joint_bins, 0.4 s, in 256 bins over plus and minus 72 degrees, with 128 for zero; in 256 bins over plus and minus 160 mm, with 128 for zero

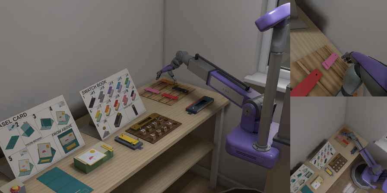R joints 18 99 166 14 -66 -28, 763 -178 97, -1 -4 -100, 99 12 -2, 93, tips 15 -25 115, 21 118 110, 4 119 114, -12 120 111, -29 114 88. Torso joints 500. Base. Camera -493 1775 1135, 53 -72 -45, -81 -59 0

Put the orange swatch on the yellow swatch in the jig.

137 125 187 133 128 117 255 128 128 128 128 128 128 128 128 128 128 128 128 128 128 128 128 128 128 128
